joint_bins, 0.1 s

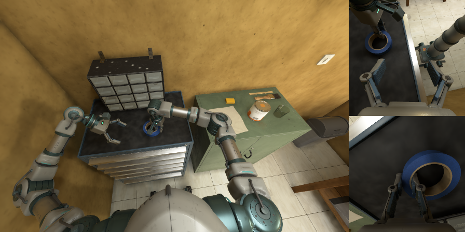R joints 81 10 -84 80 -100 92 -85, 502 32 258, 0 0 -100, 42 91 0, 17. L joints 52 56 -35 106 -66 93 -56, 425 215 386, -15 -69 -71, -98 21 0, 88. Torso joints 427. Base. Head -8 54. Camera 68 -6 991, 58 -8 -81, -14 -99 0

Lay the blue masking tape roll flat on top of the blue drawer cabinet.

127 127 128 127 127 127 127 0 128 128 128 128 128 128 128 234 128 128 128 128 128 128
